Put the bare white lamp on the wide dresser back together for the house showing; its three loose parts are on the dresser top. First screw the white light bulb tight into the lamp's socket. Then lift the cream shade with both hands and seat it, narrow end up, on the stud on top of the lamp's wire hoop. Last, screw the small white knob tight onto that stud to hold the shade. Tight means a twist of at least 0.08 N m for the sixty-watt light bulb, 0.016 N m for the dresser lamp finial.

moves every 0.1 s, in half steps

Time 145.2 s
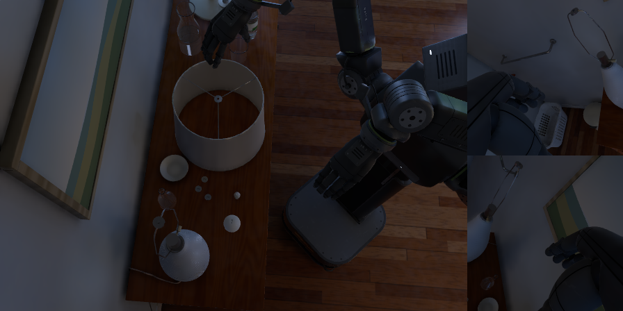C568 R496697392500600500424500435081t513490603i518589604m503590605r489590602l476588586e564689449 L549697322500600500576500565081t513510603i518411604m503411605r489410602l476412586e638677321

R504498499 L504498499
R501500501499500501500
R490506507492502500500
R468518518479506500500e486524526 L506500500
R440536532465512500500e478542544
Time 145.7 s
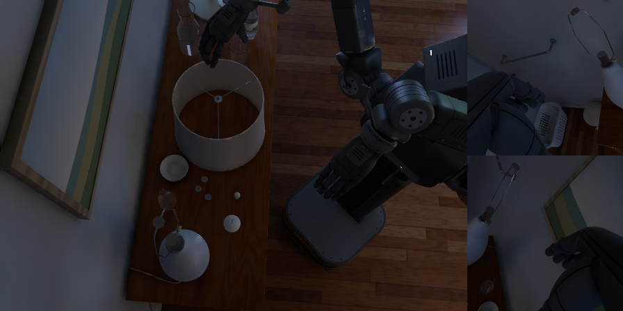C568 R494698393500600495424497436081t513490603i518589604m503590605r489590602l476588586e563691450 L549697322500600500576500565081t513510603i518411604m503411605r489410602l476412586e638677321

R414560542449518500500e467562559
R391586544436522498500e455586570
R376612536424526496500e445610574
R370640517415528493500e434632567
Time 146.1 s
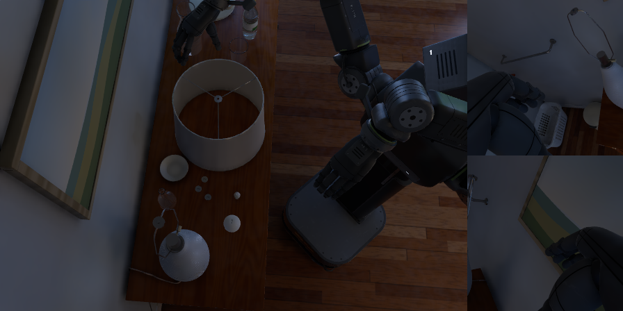C568 R475712399499591459416477450081t513490603i518589604m503590605r489590602l476588586e556705462 L549697322500600500576500565081t513510603i518411604m503411605r489410602l476412586e638677321

R373666488411530488500e426648553
R385688447410532481500e418666531
R409700402412532477500e409676504
R437702361416532473500
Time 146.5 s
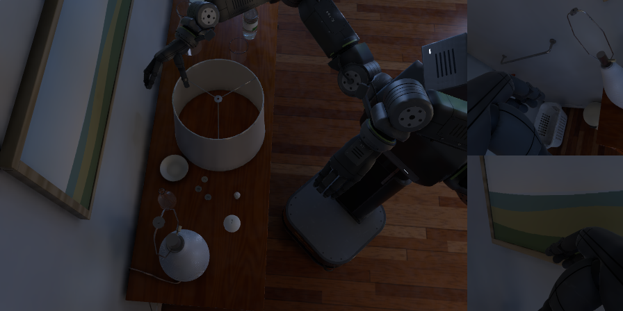C568 R453742392496557418407469483081t513489603i518589604m503590605r489590602l476588586e541733468 L549697322500600500576500565081t513510603i518411604m503411605r489410602l476412586e638677320

R465694338426532475500
R492680332438532475500e420640429
R520662337447532477500e432628416
R545636341456528481500e440610403
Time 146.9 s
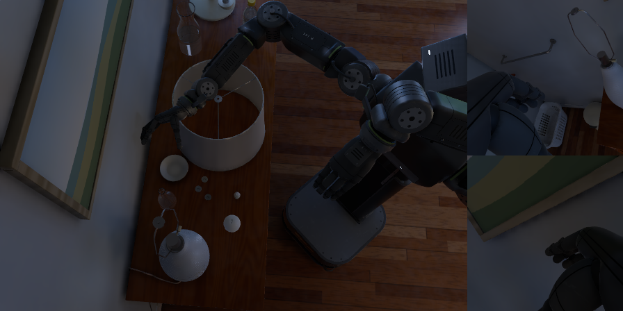C568 R449774363485521403402483511081t513489603i518589604m503590605r489590602l476588586e527759457 L549697322500600500576500565081t513510603i518411604m503411605r489410602l476412586e639677321

R564616353464524484500e453592405
R575590371471520486500e462576407
R575568392478516488500e472558418
R567548416484512491500e481544431
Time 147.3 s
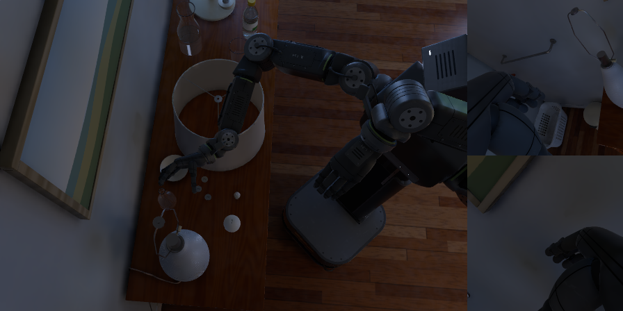C568 R460791339474504404404496526081t513489603i518589604m503590605r489590602l476588586e520773442 L549697322500600500576500565081t513510603i518411604m503411605r489410602l476412586e638677321

R553532442489508494500e487530450
R533516468
R516506485
R507500496
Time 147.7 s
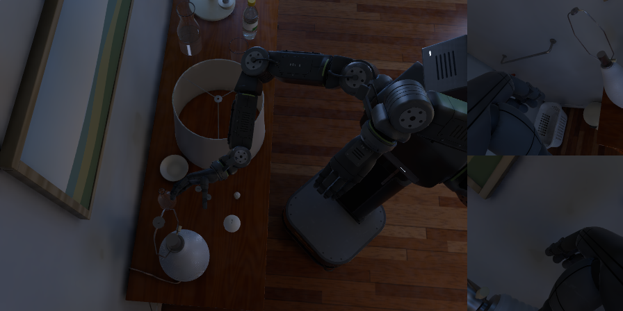C568 R466795332470501404404500530081t513489603i518589604m503590605r489590602l476588586e519777435 L549697322500600500576500565081t513510603i518411604m503411605r489410602l476412586e638677321

hold
hold
hold
hold
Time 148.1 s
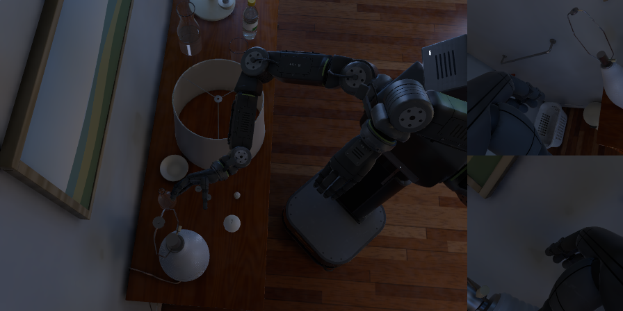C568 R466796332471501404404500529081t513489603i518589604m503590605r489590602l476588586e519777435 L549697322500600500576500565081t513510603i518411604m503411605r489410602l476412586e638677321

R503498500499500501500
R506496500
hold
hold
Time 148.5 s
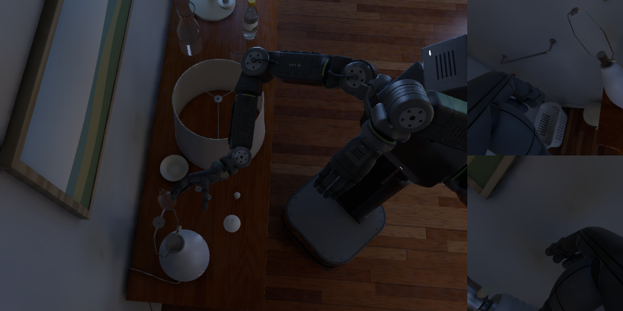C568 R466795332470500404404500530081t513489603i518589604m503590605r489590602l476588586e519777435 L549697322500600500576500565081t513510603i518411604m503411605r489410602l476412586e638677321

hold
R502500493
R499504484
R496510469
R491516457
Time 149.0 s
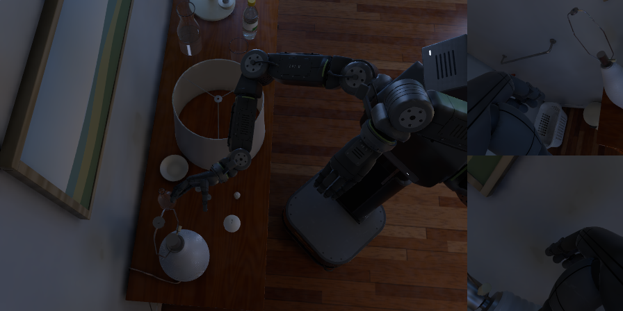C568 R466796329471500404404500529081t513489603i518589604m503590605r489590602l476588586e518779433 L549697322500600500576500565081t513510603i518411604m503411605r489410602l476412586e638677321

R487518444
R484518437
R482514432501500499500
R482510432
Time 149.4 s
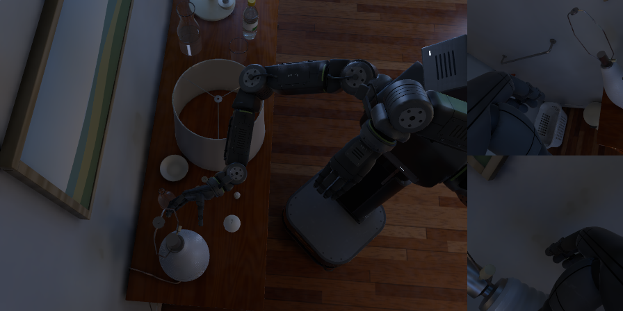C568 R463800319471500404404500529081t513489603i518589604m503590605r489590602l476588586e517783422 L549697322500600500576500565081t513510603i518411604m503411605r489410602l476412586e638677321

R484504437
R486500443
R489496448e498500440
R491496457t500502501i500498501m500497500r500497500l500498501
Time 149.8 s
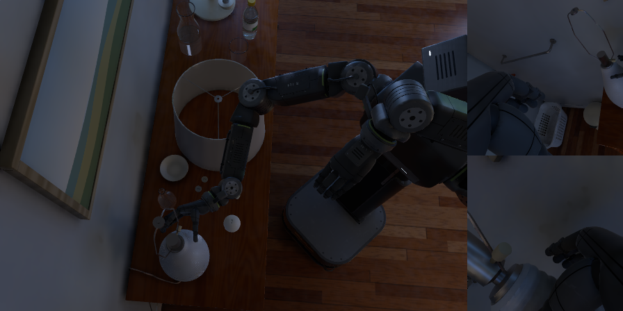C568 R459801308471500404404500529081t513489603i518589604m503590605r489590602l476588586e517785411 L549697322500600500576500565081t513510603i518411604m503411605r489410602l476412586e638677321

R493498466t500505501i500495501m500495500r500495500l500497502
R496498474t500507501i500493501m500493500r500493500l500495503
R499498484t500511500i500489500m500489500r500490500l500493503
R500498492t500513500i500488500m500488500r500488500l501491504
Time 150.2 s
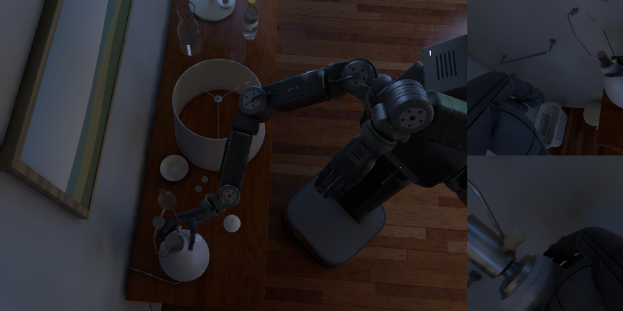C568 R458801303471500404404500529071t513497604i518581605m503582605r490582602l476582589e517785405 L549697322500600500576500565081t513510603i518411604m503411605r489410602l476412586e638676321

R502498496t500504500i500499500m500499500r500494500l500495502
Rt500519501i500495501m500498500r500497500
Rt501536498i499487501m500494500r500495500l500498501
Rt502545493i499480499m500490499r500494500l500496501
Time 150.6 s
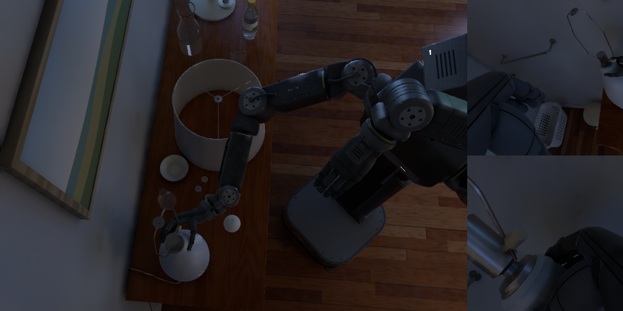C568 R458801303471501404404500529064t513500605i518574606m503578605r490580602l477580590e517785404 L549697323500600500576500565081t513510603i518411604m503411605r489410602l476412586e638676321

Rr500493501
Rt502544491i500480498m500488499l500497501
Rl500493502
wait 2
R501498499
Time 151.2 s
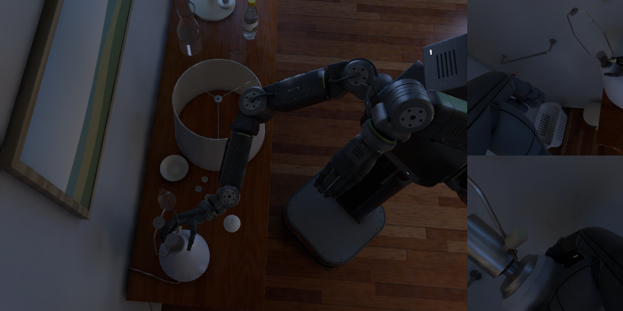C568 R458801302471501404404499529062t513501605i518574606m503577605r489580602l477579590e517785404 L549697322500600500576500565081t513510603i518411604m503411605r489410602l476412586e638676321

R501498501i499481498l501495502
R500498506496502498500
R500496508
R499496514495500497500m500489499l500497501
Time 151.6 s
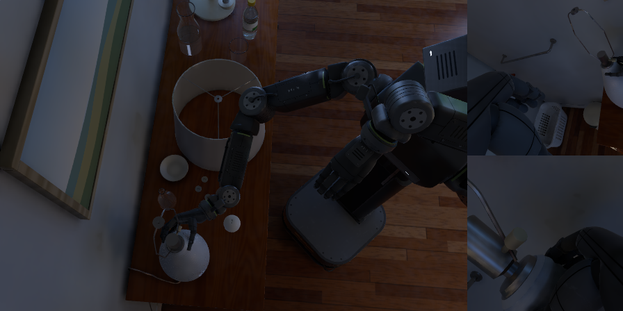C568 R458801303471500404404500529062t513501605i517573606m503577605r489579602l477579590e517785405 L549697322500600500576500565081t513510603i518411604m503411605r489410602l476412586e638676321

R499496517495496497500
R500496518493492498500
R505496517496488498500r501494500l500493502
R505498514496482498500
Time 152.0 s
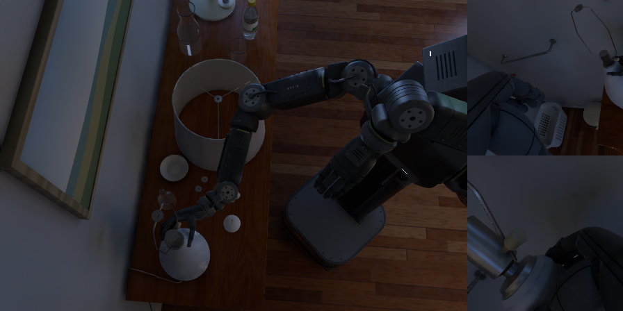C568 R458800305476497403403501524062t513501605i517573606m503577605r489580602l477579590e517785408 L549697322500600500576500565081t513510603i518411604m503411605r489410602l476412586e638676321

R508498512499478499500
R508498509499476499500
R508498509499476499500
R507498510499476499500
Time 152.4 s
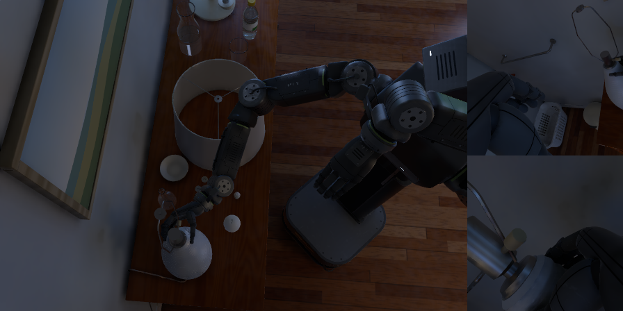C568 R459800306490497401401502510062t513501605i517573606m503577605r490580602l477579590e517785412 L549697322500600500576500565081t513510603i518411604m503411605r489410602l476412586e638676321

R508496509499474499500
R508496509499474499500
R507496510499474499500e501500510
R507496510500476500500e498496507
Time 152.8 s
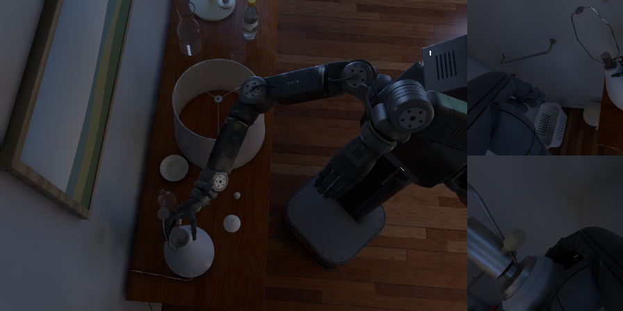C568 R461800307505497400400501495062t512501605i517573606m503577605r490579602l477579590e518785414 L549697322500600500576500565081t513510603i518411604m503411605r489410602l476412586e638676321

R507498507500478500500e496490504
R508498503501484499500
R508498500501488499500
R510498496503492500500
